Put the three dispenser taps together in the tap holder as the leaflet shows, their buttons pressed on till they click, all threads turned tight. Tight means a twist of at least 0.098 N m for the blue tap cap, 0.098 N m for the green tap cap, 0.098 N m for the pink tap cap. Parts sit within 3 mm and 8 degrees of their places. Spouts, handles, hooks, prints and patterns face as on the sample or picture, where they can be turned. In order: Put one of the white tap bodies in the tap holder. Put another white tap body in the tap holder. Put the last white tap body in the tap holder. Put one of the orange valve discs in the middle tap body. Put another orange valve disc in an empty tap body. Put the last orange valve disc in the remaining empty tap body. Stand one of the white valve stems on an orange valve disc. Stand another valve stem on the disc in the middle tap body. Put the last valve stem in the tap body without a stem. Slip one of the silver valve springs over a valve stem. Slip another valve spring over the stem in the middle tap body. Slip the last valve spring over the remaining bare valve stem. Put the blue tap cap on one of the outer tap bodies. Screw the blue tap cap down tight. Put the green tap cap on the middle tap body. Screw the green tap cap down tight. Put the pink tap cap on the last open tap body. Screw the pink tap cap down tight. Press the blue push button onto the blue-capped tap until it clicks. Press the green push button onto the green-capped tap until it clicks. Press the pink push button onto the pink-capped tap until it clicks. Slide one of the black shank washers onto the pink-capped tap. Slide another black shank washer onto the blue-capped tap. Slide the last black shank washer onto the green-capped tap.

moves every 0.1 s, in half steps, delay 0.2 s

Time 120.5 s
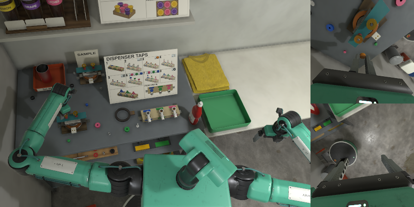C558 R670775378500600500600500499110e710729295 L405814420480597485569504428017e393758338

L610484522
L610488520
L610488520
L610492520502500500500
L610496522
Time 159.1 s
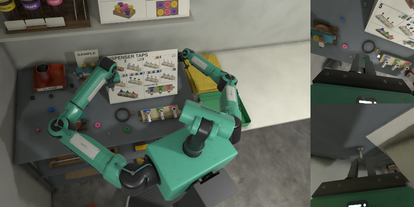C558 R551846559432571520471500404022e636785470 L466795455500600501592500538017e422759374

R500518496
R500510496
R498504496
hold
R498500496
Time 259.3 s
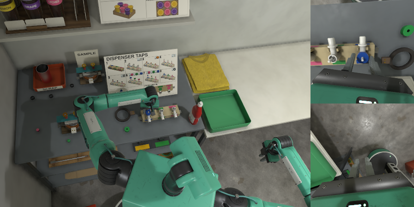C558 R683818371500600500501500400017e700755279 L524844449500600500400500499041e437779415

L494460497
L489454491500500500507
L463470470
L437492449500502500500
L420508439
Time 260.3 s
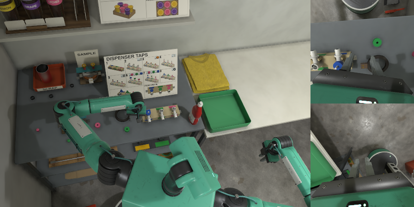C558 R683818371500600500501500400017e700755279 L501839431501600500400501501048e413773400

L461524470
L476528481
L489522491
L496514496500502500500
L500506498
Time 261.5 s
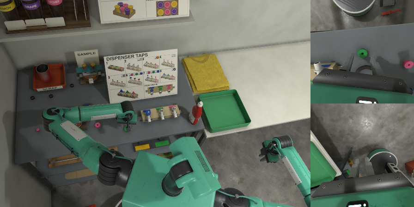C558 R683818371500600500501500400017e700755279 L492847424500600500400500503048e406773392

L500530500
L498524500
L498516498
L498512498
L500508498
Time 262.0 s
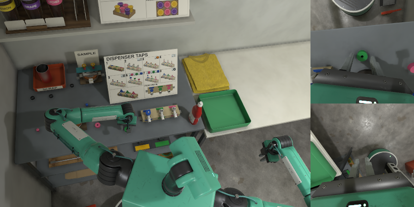C558 R683818371500600500501500400017e700755279 L491855425499600499400499503048e407776393

hold
hold
L498500500500500500480
hold
hold
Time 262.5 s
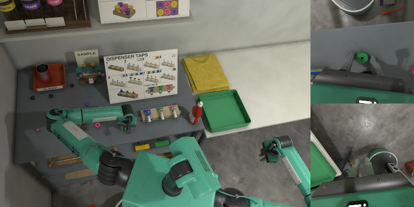C558 R683818371500600500501500400017e700755279 L492856424499600499400499503048e408777393

hold
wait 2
L498488498
L500474498502498500500
L506452501502490500500
L513436506502482500500
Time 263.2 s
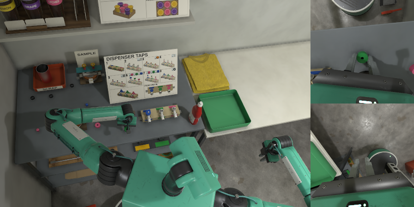C558 R683818371500600500501500400017e700755279 L491854425499600500400499502033e407776393

L534428518502474500500e519484528
L553430528502470500500
L570440538504470500500
L578452541504470500500
L582460541504468500500
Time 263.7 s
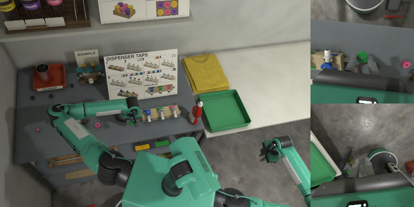C558 R683818371500600500501500400017e700755279 L502837430499600502402500480033e414773401

L584464543504468498500
L586472544504470498500
L586476546504470498500
L588482546504468498500
L586488546504470498500
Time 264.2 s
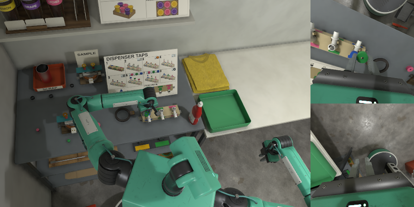C558 R683818371500600500501500400017e700755279 L525829442499600504412501453033e436776415

L576498541504474498500
L561508533504478498500
L542518523504482498500
L524522517504486498500
L511520507502490498500
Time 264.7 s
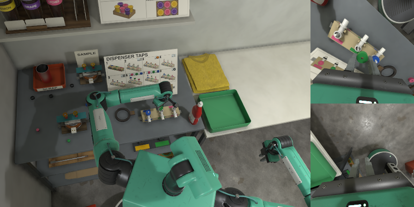C558 R683818371500600500501500400017e700755279 L543830452498600507425503434033e455778422

L502514502
hold
hold
hold
hold
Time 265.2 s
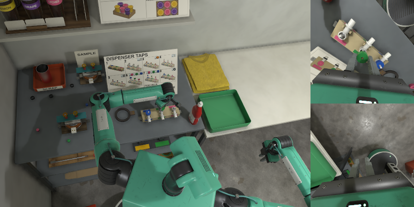C558 R683818371500600500501500400017e700755279 L545833453498600508428504431033e456780422

L498498498
L498502496502500500500
L499506494502500502500
L498510496
L498510498
L498510500
L496508500
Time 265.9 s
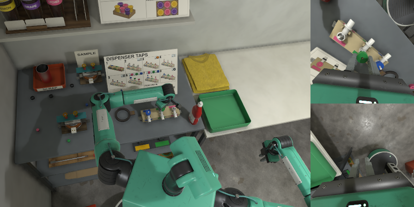C558 R683818371500600500501500400017e700755279 L545835453497600508428504431033e457781422

L496508500
L496510500
L498510500
L498510500
L498510500
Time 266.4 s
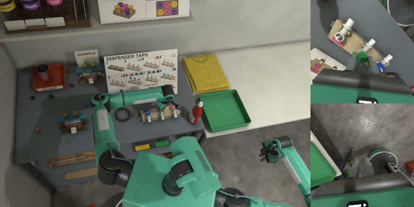C558 R683818371500600500501500400017e700755279 L545838453497600508428504431033e457782422

L496510500
L496510500
L496508500
L498506500
L498504500
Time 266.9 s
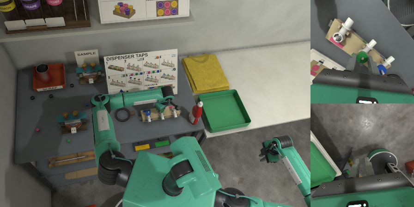C558 R683818371500600500501500400017e700755279 L545841453497600508428504431033e457783421

L498504502494498497500
L498498498500500500500
L498498498
hold
hold
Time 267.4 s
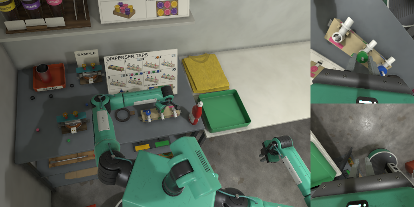C558 R683818371500600500501500400017e700755279 L545841454497600509427504431033e457783421

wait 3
L496498500494500497500
L496500502489500495500
L496500504489500495500
L496500502490500497500
hold
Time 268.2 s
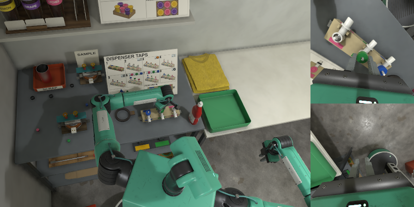C558 R683818371500600500501500400017e700755279 L545842454499600503428501431033e457784421

hold
L498498500500504500500
L498500500500524500500
L498502500500550500500
L498502498500574500500
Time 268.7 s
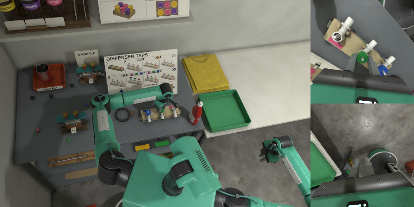C558 R683818371500600500501500400017e700755279 L545842454500600500426500433033e457783421

L498504498500590500500
L498502498500598500500
L496502498500598500500
L496504500500598500500
L496502500500600500500
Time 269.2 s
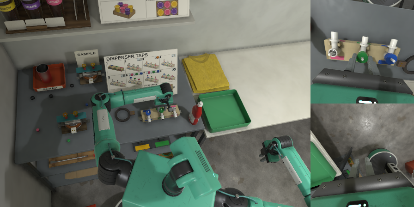C558 R683818371500600500501500400017e700755279 L545842454499600500400499500033e458780422

L496502498500596500500
L496502498500580500500
L496502498500560500500
L496502498500534500500
hold
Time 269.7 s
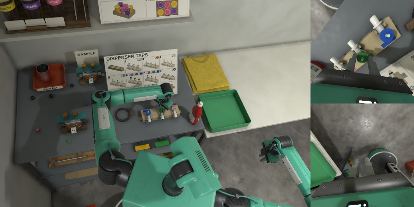C558 R683818371500600500501500400017e700755279 L545842454499600500430499572033e458777423

hold
L498498500500500500500
hold
hold
hold
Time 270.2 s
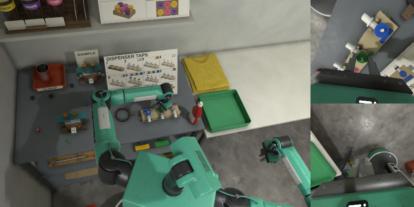C558 R683818371500600500501500400017e700755279 L545842455499600500438499579033e458776424

hold
L496498498500500500510
L496498498500500500508
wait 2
L498500498500488498500
L498500498500464498500
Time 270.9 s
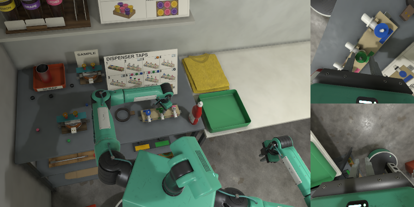C558 R683818371500600500501500400017e700755279 L545842454499600500438499579041e458776424

L496502498500438500500
L496500498500414502500
L498500498500398500500
L498498498500390500500
L498498498500390500500
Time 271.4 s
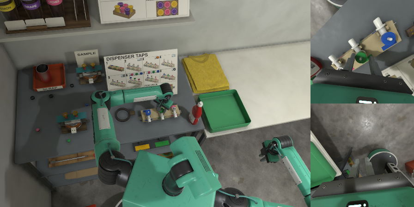C558 R683818371500600500501500400017e700755279 L545842454499600500408499539041e458779423

L498498498500390500500
L498500500500390500500
L498498500500390500500
L498498498500390500500
L498498498500390500500
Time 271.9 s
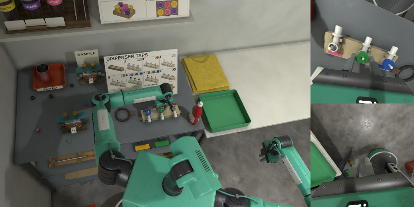C558 R683818371500600500501500400017e700755279 L545842454500600500417500444041e458783421

L498498500500390500500
L496500500500390500500
L498498498500390500500e507528491
L498498498500390500500
L498498498500390500500
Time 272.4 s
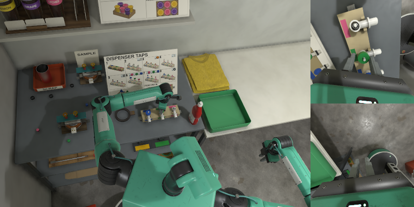C558 R683818371500600500501500400017e700755279 L545842454500600500502500400041e458788419

L498498500500390500500
L498498498500390500500
L498500498500390502500
L498500500500390502500
L498498500500390500500
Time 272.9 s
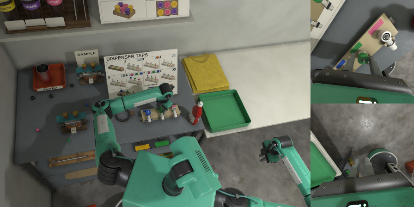C558 R683818371500600500501500400017e700755279 L545842454500600500585500447041e459794417

L498498498500390500500
L496498498500392500500e516532486
L498498500500390500500
L498500500500390500500
L498500498500390500500
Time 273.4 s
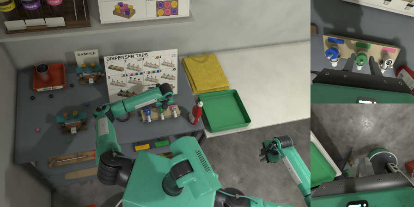C558 R683818371500600500501500400017e700755279 L545842454500600500591500542041e462802414

L496500498500390500500e509510495
L496498498500400500496
L498496500500422500500
L498500498500448500500
L498498500500476500500
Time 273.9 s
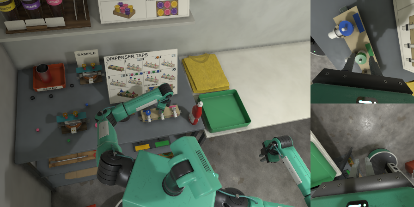C558 R683818371500600500501500400017e700755279 L545842454500600501519499598037e464806411

hold
L498498500500500500500
L498498498500500500497
hold
hold
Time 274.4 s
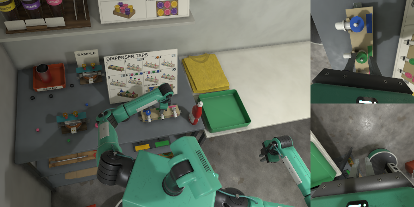C558 R683818371500600500501500400017e700755279 L545842454500600501502499600037e465807411

L496500500500500500494
hold
hold
hold
L498500498500512500500
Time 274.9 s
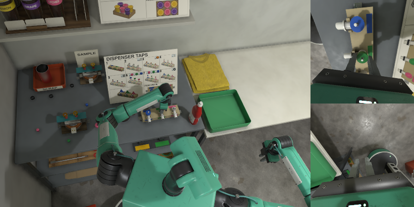C558 R683818371500600500501500400017e700755279 L545842454500600500502500600033e465807411

L498500498500534500500
L498502498500558500500
L496502500500578500500
L496502500500592500500
L496502500500596500500
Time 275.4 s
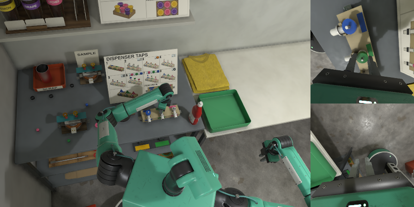C558 R683818371500600500501500400017e700755279 L545842454500600500539500592033e463804412

L496502500500596500500
L496502500500596500500
L496502500500596498500
L496502500502596498500
L498502500502596500500
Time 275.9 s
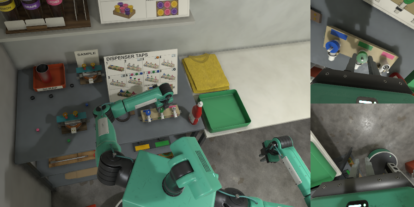C558 R683818371500600500501500400017e700755279 L545842454500600500595500530033e460797416

L498502500502596500500
L498502500500596500500
L498502500500596498500
L498502500500596498500
L498502500500596498500
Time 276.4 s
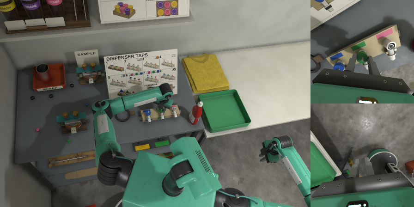C558 R683818371500600500501500400017e700755279 L545842454500600500585500447033e458791418

L498502500500596500500
L498502500500596500500
L498502498500596498500
L498500498500596498500
L498502498500596498500
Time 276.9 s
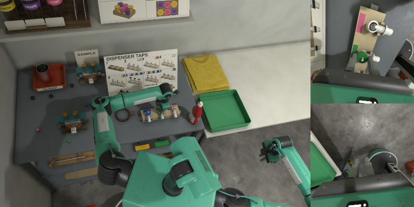C558 R683818371500600500501500400017e700755279 L544842454500600499515499401033e458786420

L498502498500596500500
L498502498500594500500
L498502498500596500500
L498500498500596498500
L498502498500596498500
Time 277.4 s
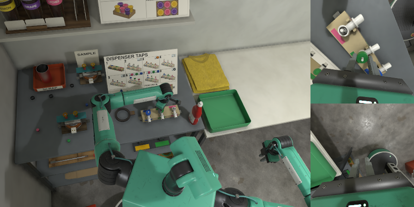C558 R683818371500600500501500400017e700755279 L545842454499600500434499424033e458782422

L498502500500594500500
L498502500500596500500
L498502498500596500500
L498502498500596500500
L496502498500596500500
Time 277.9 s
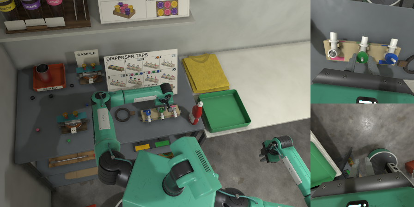C558 R683818371500600500501500400017e700755279 L545842454499600500400499501033e458778423

L496500498500596498500
L496502498500586500500
L496502498500570500500
L498502498500548500500
hold
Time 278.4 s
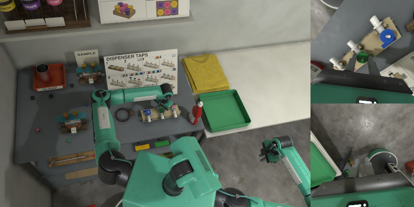C558 R683818371500600500501500400017e700755279 L545842454499600500430499572033e458775424

L498502500500506500500
hold
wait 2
L498498500500500500500
hold
hold
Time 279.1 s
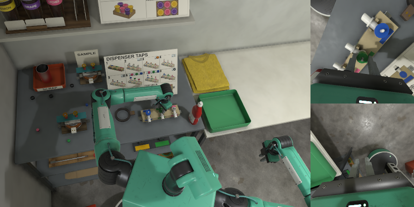C558 R683818371500600500501500400017e700755279 L545842454499600500438499579033e458774424

hold
L498498498500500500510
L498498498500500500508
hold
L496500498500480498500
L496500498500456498500
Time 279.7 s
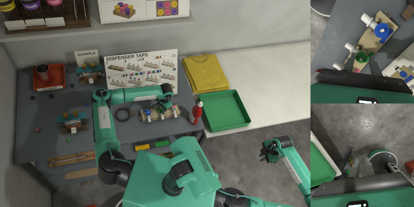C558 R683818371500600500501500400017e700755279 L545842454499600500438499579041e458774424

L496498498500428500500
L498498498500408500500
L500498498500394500500
L498498498500390500500
L498498498500390500500
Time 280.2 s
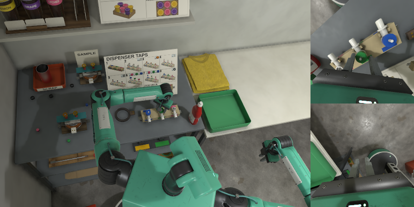C558 R683818371500600500501500400017e700755279 L545843454500600500406500533041e457777423

L496498500500390500500
L498498500500390500500
L498498498500390500500
L498500498500390500500
L498498500500390500500
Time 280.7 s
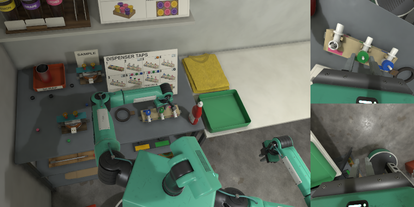C558 R683818371500600500501500400017e700755279 L545842454500600500421500439041e457781422

L498498498498390500500
L498498498500390500500
L498500500500390500500
L498500498500392500500
L498498498500390500500
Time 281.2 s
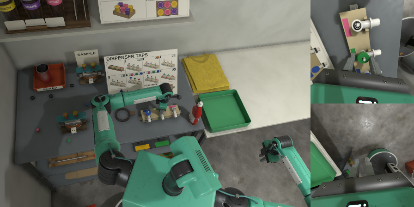C558 R683818371500600500501500400017e700755279 L545842454500600500508500400041e458786420

L498498498500390500500
L498498500500390500500
L498498500500390502500
L498498498500390502500e511530489
L498498498500390500500
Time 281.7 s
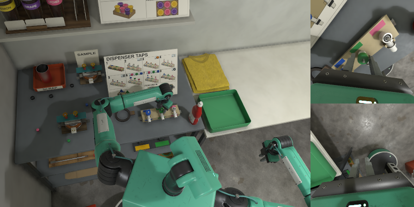C558 R683818371500600500501500400017e700755279 L545842454500600500588500453041e458791418

L496500498500390500500
L496498500500390500500
L498498500500390500500
L498500498500390500500
L498498498500392500500
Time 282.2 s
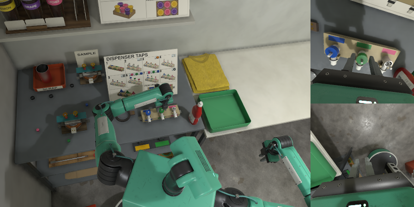C558 R683818371500600500501500400017e700755279 L545842454500600500588500548041e460798415

L498498500500392500496
L498498500500406500500
L498500498498428500500
L498498500500456500500
hold
